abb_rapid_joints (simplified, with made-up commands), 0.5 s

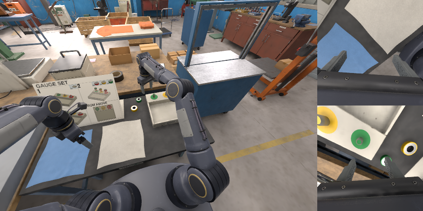R joints -14 64 9 32 -27 91 -14, 649 -76 913, 0 0 -100, -56 83 0, 68. L joints -13 -4 -12 115 -22 71 -40, 331 276 954, 0 0 -100, -76 -65 0, 110. Torso joints 416. Base. Camera 48 -17 1426, 63 -15 -76, -23 -97 0
T_ROB_R: MoveAbsJ [-14.2,63.9,9.1,32.2,-27.2,91.1,-14.5], v10, fine, tool0;
T_ROB_R: g_MoveTo 68.2;
T_ROB_L: MoveAbsJ [-13.3,-3.7,-12.1,114.9,-22.0,70.6,-40.2], v10, fine, tool0;
T_ROB_L: g_MoveTo 110.0;
Set_torso [415.9];
Set_base [0.0,0.0,0.0];

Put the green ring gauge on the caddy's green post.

T_ROB_R: MoveAbsJ [-19.0,75.1,9.7,23.3,-27.8,89.9,-20.6], v200, fine, tool0;
